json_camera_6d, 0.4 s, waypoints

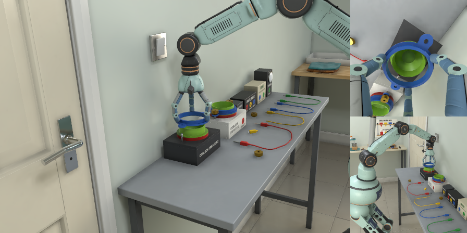R 59 -5 1277, 5 95 32, -85 -13 51, 101, tips 0 -61 147, 51 28 147, -49 27 147. Base. Camera 566, -5 -94 -33
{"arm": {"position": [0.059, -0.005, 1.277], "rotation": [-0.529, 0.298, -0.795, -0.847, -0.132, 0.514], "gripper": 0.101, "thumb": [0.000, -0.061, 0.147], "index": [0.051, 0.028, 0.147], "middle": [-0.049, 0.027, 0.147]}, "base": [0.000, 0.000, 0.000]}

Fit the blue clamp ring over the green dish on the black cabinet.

{"arm": {"position": [0.059, 0.009, 1.284], "rotation": [-0.536, 0.297, -0.790, -0.843, -0.135, 0.521], "gripper": 0.086, "thumb": [0.000, -0.044, 0.147], "index": [0.025, 0.014, 0.144], "middle": [-0.024, 0.016, 0.144]}, "base": [0.000, 0.000, 0.000]}
